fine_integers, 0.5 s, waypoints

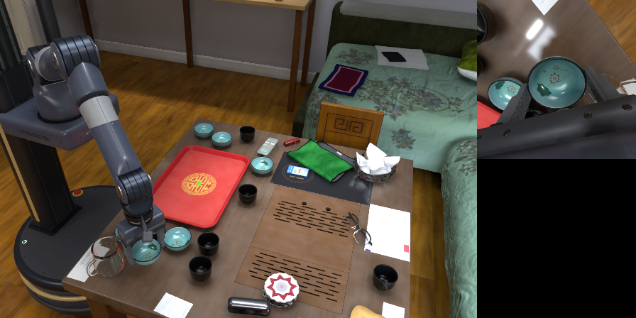R 560 -308 84, 0 0 -100, -45 -89 0, 81. Base. Camera 1055 -883 930, -30 74 -60, 92 38 1
55959,-30837,8351,30523,-7294,-60,8123,0,0,0

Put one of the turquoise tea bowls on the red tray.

50374,-12962,10000,30535,-7296,-138,7529,-1,-21,1
